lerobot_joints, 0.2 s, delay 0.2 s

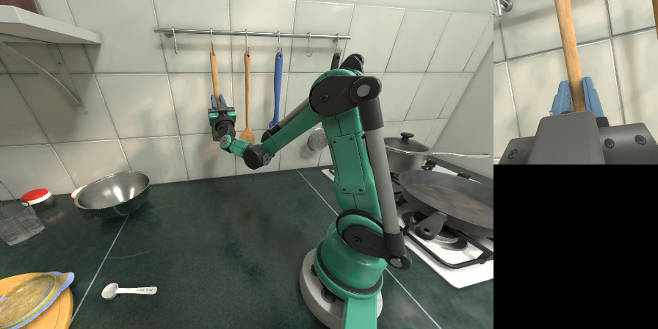R joints 11 26 135 38 -40 -46, 441 -160 335, 67 -54 51, -63 -78 1, 15. Camera 50 264 414, 48 -73 -48, -83 -55 0
{"j1.pos": 11.3, "j2.pos": 25.6, "j3.pos": 135.0, "j4.pos": 37.6, "j5.pos": -40.4, "j6.pos": -45.9, "grip.pos": 20}

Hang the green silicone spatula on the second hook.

{"j1.pos": 11.3, "j2.pos": 25.6, "j3.pos": 135.0, "j4.pos": 37.6, "j5.pos": -40.5, "j6.pos": -45.9, "grip.pos": 61}
